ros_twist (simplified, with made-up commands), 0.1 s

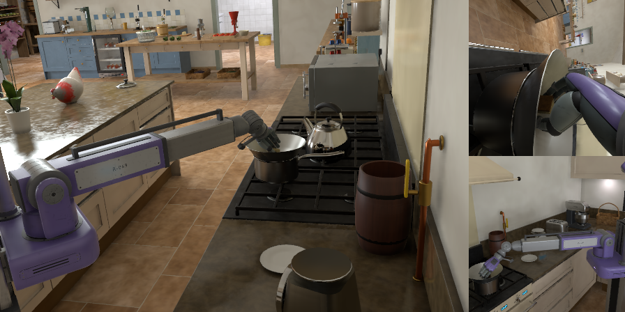R 907 130 1021, 55 -20 -81, 37 93 2, 40, tips 15 20 122, 21 75 123, 4 75 123, -13 76 120, -27 78 107. Camera -102 -1290 1661, 47 81 -35, 85 -53 -7

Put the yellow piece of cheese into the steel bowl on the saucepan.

twist: {linear: {x: -0.037, y: 0.010, z: 0.110}, angular: {x: 0.00, y: 0.00, z: 0.00}}
gripper: {position: 0.050}
thumb: {thumb_x: 0.000, thumb_y: 0.000, thumb_z: 0.000}
index: {index_x: 0.000, index_y: 0.000, index_z: 0.000}
middle: {middle_x: 0.000, middle_y: 0.000, middle_z: 0.000}
ring: {ring_x: 0.000, ring_y: 0.010, ring_z: 0.000}
little: {little_x: 0.000, little_y: 0.000, little_z: 0.000}
